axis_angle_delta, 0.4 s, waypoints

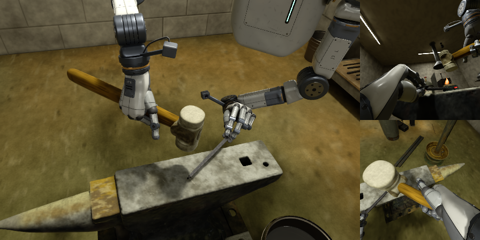R 464 -137 80, -42 32 -85, 90 0 -44, 0, tips 63 97 78, 21 33 77, 5 30 64, -11 29 57, -27 33 62. L 355 23 15, 97 18 -14, -8 -33 -94, 0, tips 15 -40 124, 25 -53 125, 6 -53 125, -10 -43 56, -22 -41 51. Camera 850 93 539, -64 -29 -71, -47 88 6

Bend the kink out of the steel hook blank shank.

right position: 0.0 0.1 0.5; rotation: 0.90 -0.43 -0.02 2.5; thumb: 0.1 -0.2 0.2; index: 0.0 -0.3 -1.1; middle: 0.0 0.3 -0.7; ring: 0.0 0.3 -0.4; little: 0.0 0.1 -0.3
left position: 0.3 -0.1 -0.4; rotation: 0.95 -0.24 -0.18 15.7; gripper: 0.0; thumb: 0.2 -1.8 -0.7; index: -0.3 0.9 -0.4; middle: 0.0 0.8 -0.4; ring: 0.0 0.0 0.0; little: 0.0 0.0 0.0
